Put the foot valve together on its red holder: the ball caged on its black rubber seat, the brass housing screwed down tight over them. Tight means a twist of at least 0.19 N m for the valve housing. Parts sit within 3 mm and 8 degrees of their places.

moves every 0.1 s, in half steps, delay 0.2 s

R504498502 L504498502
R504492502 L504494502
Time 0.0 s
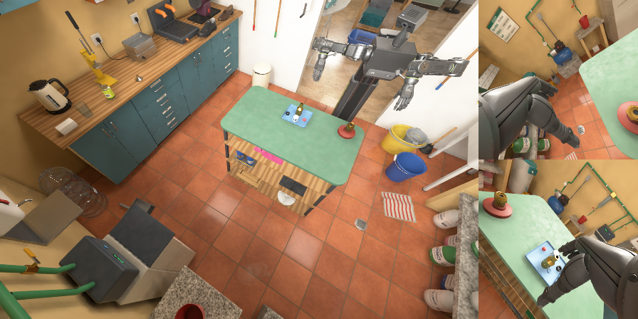C559 R649731565500600500469500405081t513490603i518589604m503589605r489590602l476588586e666721653 L737708470500600500531500595080t513510603i518411604m503410605r489410602l476412586e818676509

R504480502e498482499 L504480502e497484501
R502462501e499466497 L504462502e497466501
R502446501e497450496 L504444502e497450501
R504436502e496444495 L504436502e496444503
R504438502e497444496 L504440502e496446503
R504444502e499448497 L504444502e497450501
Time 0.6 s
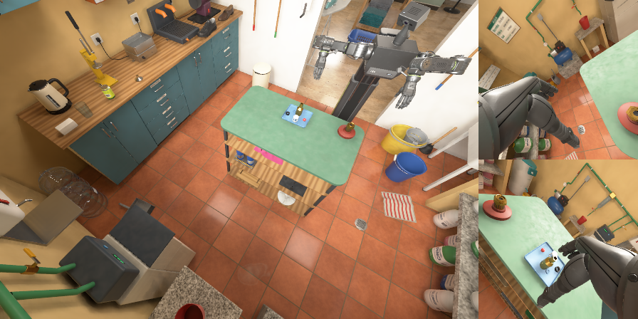C559 R649725565500600500469500405081t513490603i518589604m503589605r489590602l476588586e666715652 L737702470500600500531500595080t513510603i518411604m503410605r489410602l476412586e818669509

R502448501e498450499 L502448501e498450499
R502450501e500448500 L502450501e498450499
R504456502e503448504 L504458502e499452497
R504472502e504462505 L504474502e499466497
hold
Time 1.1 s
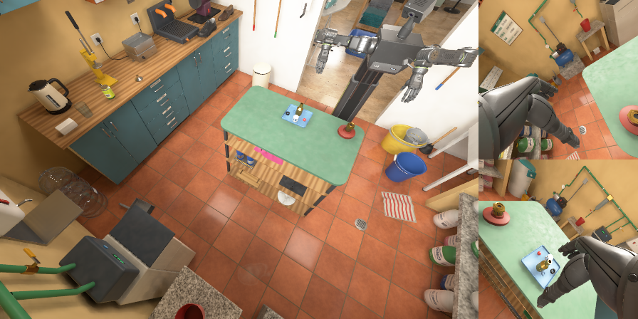C559 R649715565500600500469500405081t513490603i518589604m503589605r489590602l476588586e666706652 L737692470500600500531500595080t513510603i518411604m503410605r489410602l476412586e818661509

L504496502
hold
hold
hold
Ri499500500m500490501r500495501l500499500
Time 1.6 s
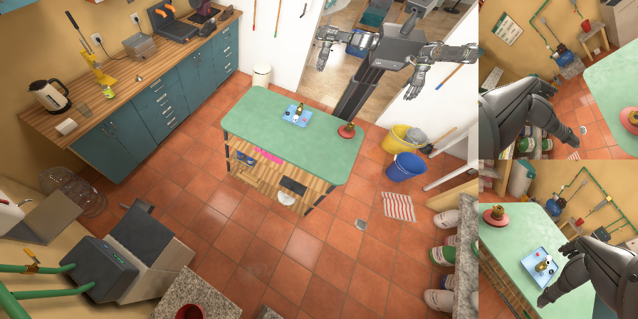C559 R649712565500600500469500405081t513490603i518589604m503589605r489590602l476588586e666701653 L736689470500600500531500595080t513510603i518411604m503410605r489410602l476412586e818656509

Ri497500500m500463490r500472498l501485506
Ri496500500m501451469r501448478l504459500
Ri496500500m502464462r502454460l506448478
Rm501484471r501476459l504464462
Rm501496488r501494475
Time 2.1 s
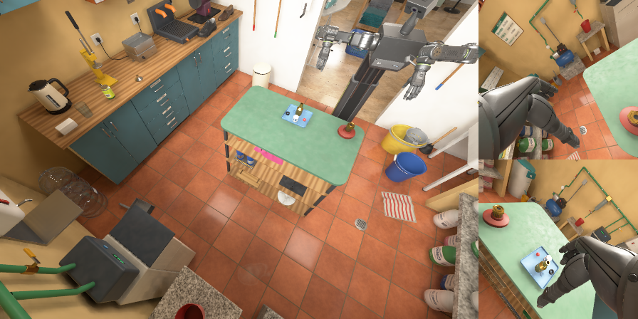C559 R649711565500600500469500405065t513490603i514589604m504544585r491547591l479557590e666701653 L737689470500600500531500595080t513510603i518411604m503410605r489410602l476412586e818656509

Rm500498494l500500485
Rm500500496r500500496l501500496
hold
R504500500l500500498
R504502497499498497500
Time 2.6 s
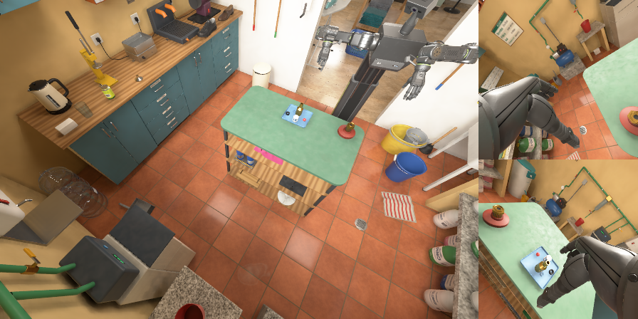C559 R649711565500600500469500405061t513489603i513589604m505537563r492534556l482533553e666701653 L737689470500600500531500595080t513510603i518411604m503410605r489410602l476412586e818656509

R502508492498498495500e495510493
R502512488496496491500l500500499e493516487
R500518482494496490500e494522486
R501522476493494487500e493526483
R504526471492494485500l501500499e492526477
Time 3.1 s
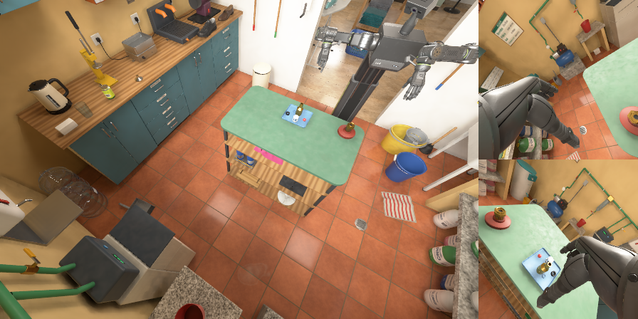C559 R649714562505600498471500404061t513489603i513589604m505537562r492534555l482533551e666703651 L737689470500600500531500595080t513510603i518411604m503410605r489410602l476412586e818657509

R505528464492492482500e489530474
R506532458492490482500e487530468
R507534452492488482500e486532463
R511536445490488481500e484528458
R514538440490488481500e484530453
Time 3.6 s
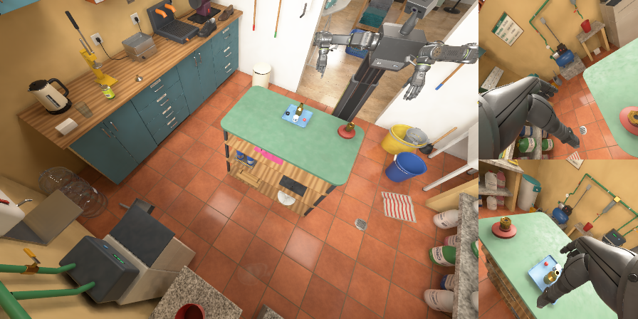C559 R650720554517598494477498403061t513489603i513589604m505537562r492534555l482533550e664709645 L737689470500600500531500595080t513510603i518411604m503410605r489410602l476412586e818656509

R517538434492486482500e483528448
R519538431492484482500e483524443
R521538427492484485500e482518440
R519536426494486486500e481512438
R519536426495486488500e481506438
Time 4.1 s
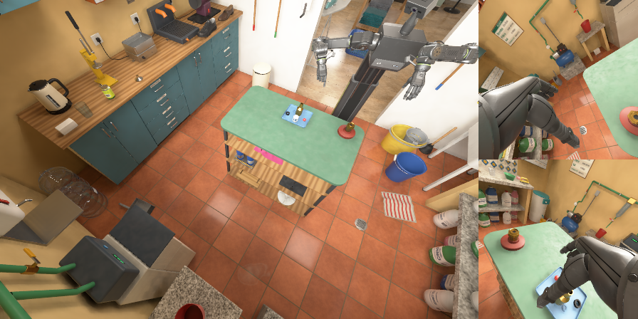C559 R654728540532595492487496401061t513489603i513589604m505537562r492534555l482533550e660714635 L736689470500600500531500595080t513510603i518411604m503410605r489410602l476412586e818656509

R516534427496488491500e482500436
R512534430497488494500e483494439
R506532433498490499500e485490440
R498530440501492503500e484482444
R490528447502494505500e485474447
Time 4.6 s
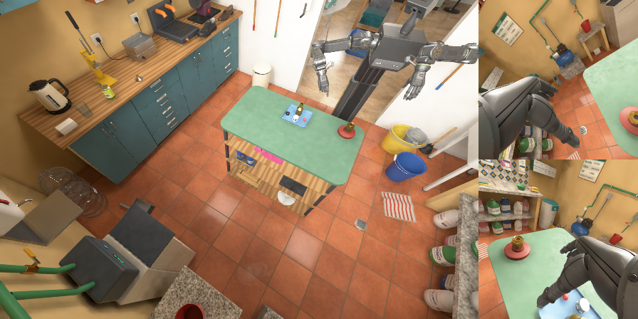C559 R657735526539592494496495400061t513489603i513589604m505537562r492534555l482533550e657714624 L736689470500600500531500595080t513510603i518411604m503410605r489410602l476412586e818656509

R479526455502498508500e486466454
R467524464503502511500e488462459
R457522475502504513500e489458469
R445518484503506515500e491458475
R436516493504510518500e492460477
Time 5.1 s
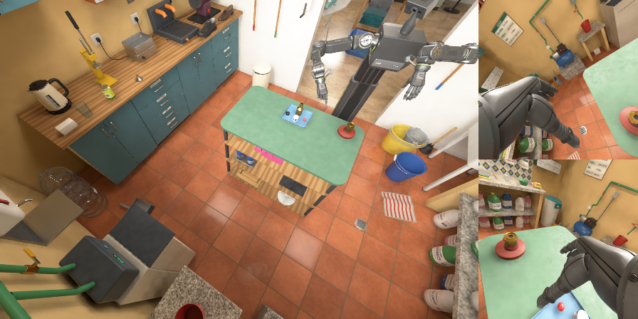C559 R652742515534594497499498400061t513489603i513589604m505537562r492534555l482533550e654707612 L737689470500600500531500595080t513510603i518411604m503410605r489410602l476412586e818656509

R427512502504512518500e493460483
R420508510505514521500e495462488
R414504520505514521500e495460493
R413502528505516521500e496466495
R412500533504516518500e497468501
